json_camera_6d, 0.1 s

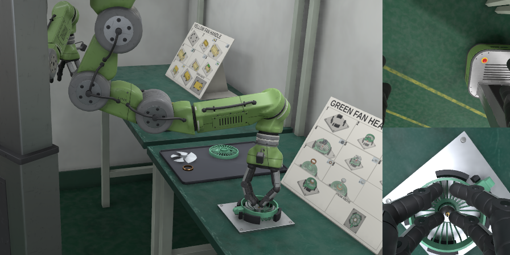R 179 193 1480, -13 99 8, -95 -14 26, 6, tips 19 -10 146, 18 12 147, -18 10 147, -18 -10 146. L -456 -165 2069, -5 94 35, 76 26 -59, 126, tips 18 74 147, 18 -74 147, -18 -74 147, -18 74 147. Base. Camera 745, 5 -94 -35
{"right": {"position": [0.179, 0.193, 1.480], "rotation": [-0.270, 0.042, -0.962, -0.955, -0.142, 0.262], "gripper": 0.006, "thumb": [0.019, -0.010, 0.146], "index": [0.018, 0.012, 0.147], "middle": [-0.018, 0.010, 0.147], "ring": [-0.018, -0.010, 0.146]}, "left": {"position": [-0.456, -0.165, 2.069], "rotation": [0.644, -0.238, 0.727, 0.764, 0.257, -0.592], "gripper": 0.126, "thumb": [0.018, 0.074, 0.147], "index": [0.018, -0.074, 0.147], "middle": [-0.018, -0.074, 0.147], "ring": [-0.018, 0.074, 0.147]}, "base": [0.000, 0.000, 0.000]}

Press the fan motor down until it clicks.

{"right": {"position": [0.179, 0.198, 1.481], "rotation": [-0.273, 0.068, -0.960, -0.955, -0.143, 0.262], "gripper": 0.000, "thumb": [0.019, -0.009, 0.146], "index": [0.018, 0.010, 0.147], "middle": [-0.018, 0.009, 0.147], "ring": [-0.018, -0.009, 0.146]}, "left": {"position": [-0.456, -0.165, 2.069], "rotation": [0.644, -0.238, 0.727, 0.764, 0.256, -0.593], "gripper": 0.126, "thumb": [0.018, 0.074, 0.147], "index": [0.018, -0.074, 0.147], "middle": [-0.018, -0.074, 0.147], "ring": [-0.018, 0.074, 0.147]}, "base": [0.000, 0.000, 0.000]}
